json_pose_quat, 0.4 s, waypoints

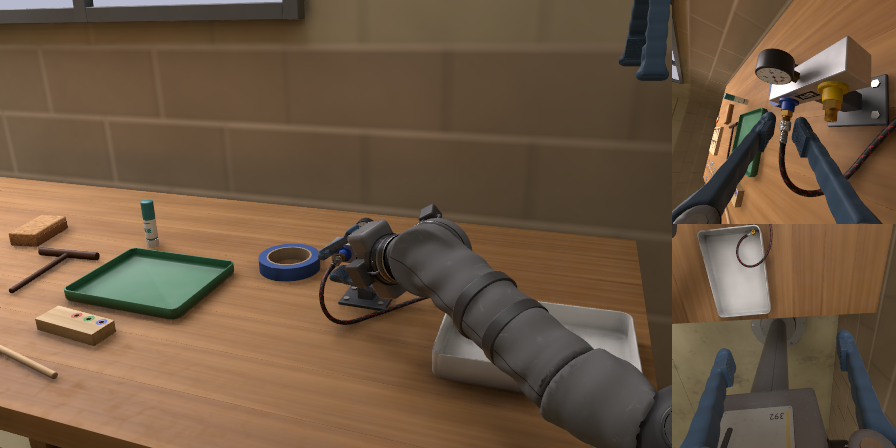R 327 -94 375, 0 0 -100, 5 -100 0, 124. L 729 -13 85, 69 -61 -38, -47 2 -88, 22. Camera 446 814 485, 30 -88 -36, -95 -31 -3
{"right": {"position": [0.327, -0.094, 0.375], "rotation": [0.001, -1.000, -0.026, 0.000], "gripper": 0.124}, "left": {"position": [0.729, -0.013, 0.085], "rotation": [0.150, -0.450, 0.698, -0.536], "gripper": 0.022}}

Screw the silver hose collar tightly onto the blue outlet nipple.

{"left": {"position": [0.727, -0.013, 0.088], "rotation": [-0.102, -0.608, 0.720, -0.319]}}
